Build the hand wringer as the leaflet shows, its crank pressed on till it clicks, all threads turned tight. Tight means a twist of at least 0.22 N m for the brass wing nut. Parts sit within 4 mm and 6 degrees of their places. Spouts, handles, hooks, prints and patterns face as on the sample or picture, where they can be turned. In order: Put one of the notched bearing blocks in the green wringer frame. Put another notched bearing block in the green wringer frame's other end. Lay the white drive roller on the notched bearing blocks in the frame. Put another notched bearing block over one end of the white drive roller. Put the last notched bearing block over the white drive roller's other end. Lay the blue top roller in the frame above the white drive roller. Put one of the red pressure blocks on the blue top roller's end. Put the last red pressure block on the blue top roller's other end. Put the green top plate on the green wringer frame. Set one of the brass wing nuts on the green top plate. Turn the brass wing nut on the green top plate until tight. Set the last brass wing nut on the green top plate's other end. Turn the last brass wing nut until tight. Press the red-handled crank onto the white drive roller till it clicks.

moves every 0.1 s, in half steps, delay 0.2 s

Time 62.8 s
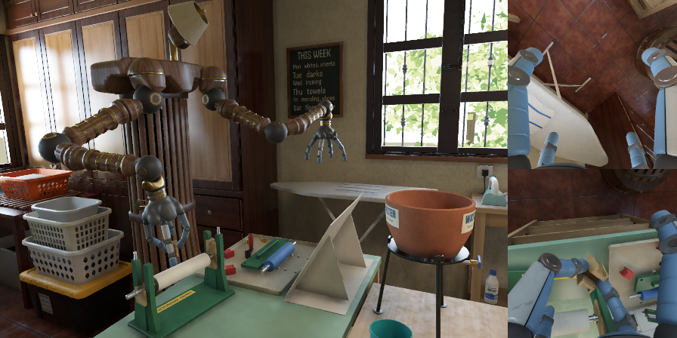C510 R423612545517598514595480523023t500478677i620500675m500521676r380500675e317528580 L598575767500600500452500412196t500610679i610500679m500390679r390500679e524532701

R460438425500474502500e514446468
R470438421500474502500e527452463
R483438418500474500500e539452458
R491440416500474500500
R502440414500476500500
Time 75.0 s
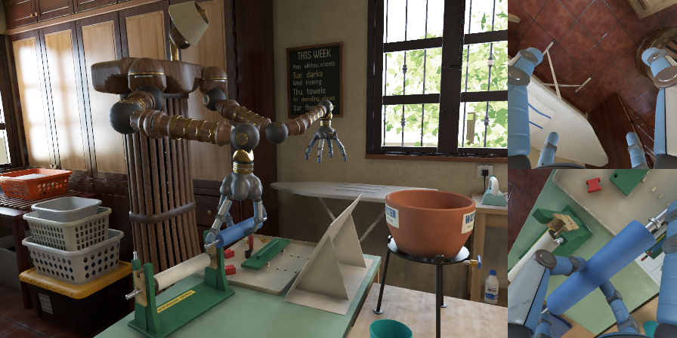C510 R480590517490599506581512443036t500473676i637500665m500529677r364500666e390503551 L599575767500600500452500412196t500610679i610500679m500390679r390500679e524532700

R400446478497504495500e410476505
R401460483498504493500e409484511
R401480484498504493500e412496516
R414514490497502495500e428510518
R438552493e459534515
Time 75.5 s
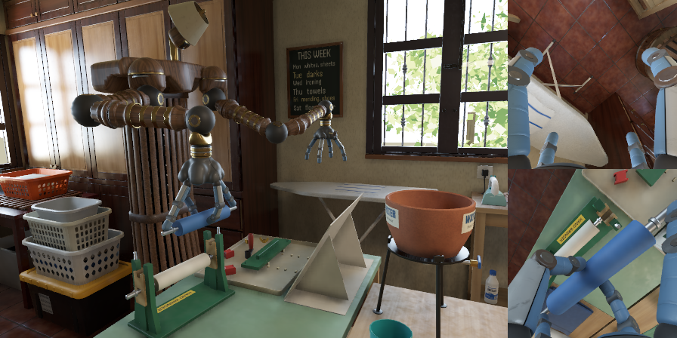C510 R452578509497600501580503440036t500473676i637500665m500529677r364500666e356497553 L598575767500600500452500412196t500610679i610500679m500390679r390500679e524532701

R464566497499502498500e483544510
R485558501e501536504
R495534503e508520500
R499510504e511504496
Re511502496
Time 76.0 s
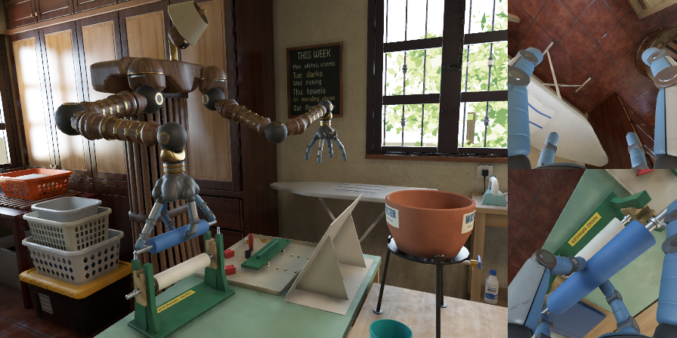C510 R440592507500600500579500439036t500473676i637500665m500529677r364500666e348506556 L599575767500600500452500412196t500610679i610500679m500390679r390500679e524532701

hold
hold
hold
hold
R501492504
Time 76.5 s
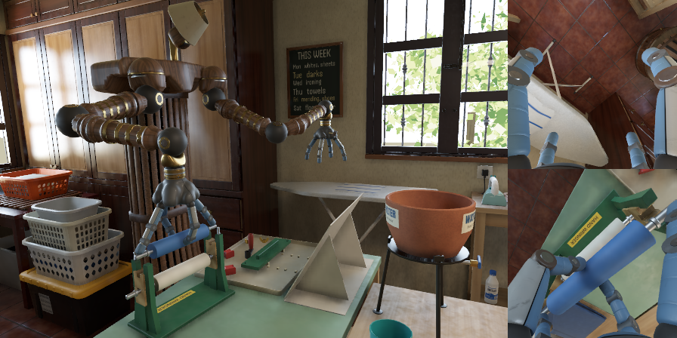C510 R440593507500600500579500438036t500473676i637500665m500529677r364500666e348506557 L598575767500600500452500412196t500610679i610500679m500390679r390500679e524532701

R501492506
hold
hold
hold
R500496502m500454464
R500500502500500502500
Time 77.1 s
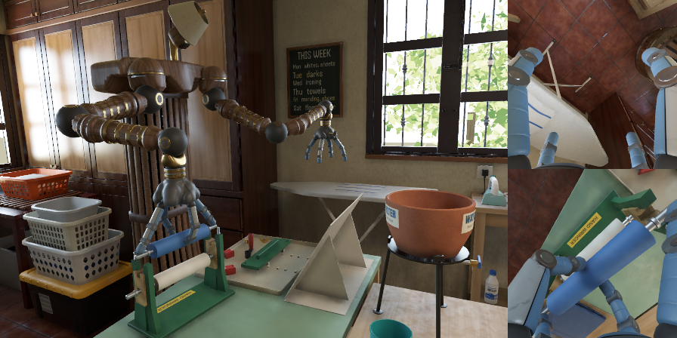C510 R440593507500600500579500438036t500473676i637500665m500529677r364500666e348506557 L599575767500600500452500412196t500610679i610500679m500390679r390500679e524532701

R500512502
R499526504
R499532504498500500500
R499530504e513516499
R499520504e513508497
